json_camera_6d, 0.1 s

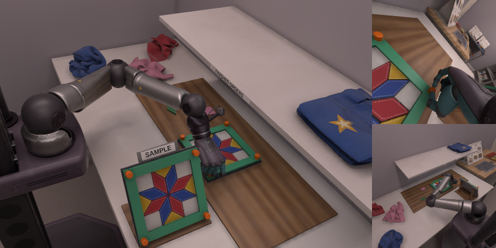R 78 164 1083, -13 79 59, 61 54 -58, 5, tips 19 32 107, 21 59 108, 6 45 63, -10 43 56, -22 41 51. Base. Camera 851, 7 -77 -64
{"arm": {"position": [0.078, 0.164, 1.083], "rotation": [0.778, -0.286, 0.560, 0.614, 0.536, -0.579], "gripper": 0.005, "thumb": [0.019, 0.032, 0.107], "index": [0.021, 0.059, 0.108], "middle": [0.006, 0.045, 0.063], "ring": [-0.010, 0.043, 0.056], "little": [-0.022, 0.041, 0.051]}, "base": [0.000, 0.000, 0.000]}

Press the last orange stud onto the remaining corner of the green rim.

{"arm": {"position": [0.077, 0.174, 1.092], "rotation": [0.777, -0.286, 0.560, 0.614, 0.537, -0.579], "gripper": 0.000, "thumb": [0.020, 0.044, 0.101], "index": [0.021, 0.047, 0.100], "middle": [0.006, 0.045, 0.064], "ring": [-0.010, 0.044, 0.055], "little": [-0.021, 0.041, 0.051]}, "base": [0.000, 0.000, 0.000]}
